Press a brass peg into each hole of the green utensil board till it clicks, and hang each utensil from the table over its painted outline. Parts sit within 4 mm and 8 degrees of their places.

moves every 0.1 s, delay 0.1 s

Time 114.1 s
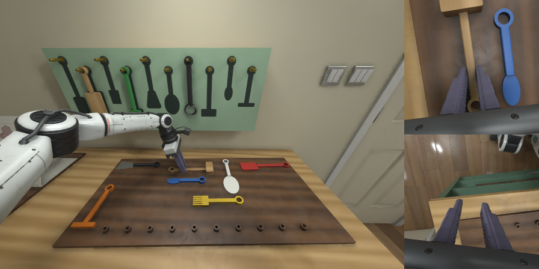C528 R601579269500600500404500528034e636534206 L481617371526597500501500400015e422534311 E516529

hold
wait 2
L500489500
L501477500501500500500
L503466501504503500500
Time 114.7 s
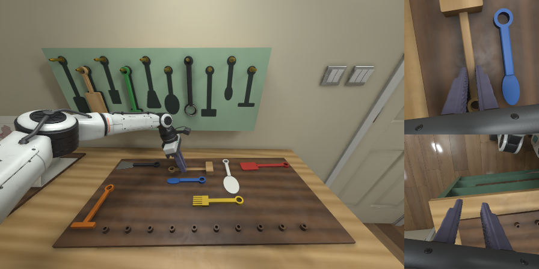C528 R601579269500600500404500527034e636534206 L481616371525597500501500400015e422533311 E516529

L504460501508507500500e491477493
L507458501515512501500e487472490
L510459502521517503500
L512461503523519505500
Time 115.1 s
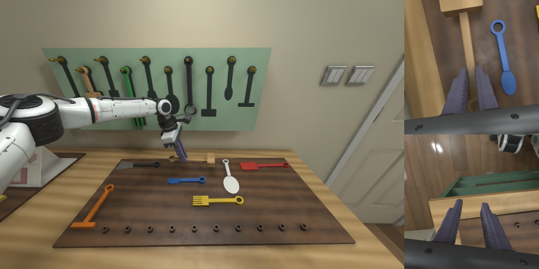C528 R601579269500600500404500527034e636534206 L483599371525596511490513401015e418523308 E516529

L513461503523520507500
L513461502523519509500
L513461502523518510500e499476489
L514461502523518512500
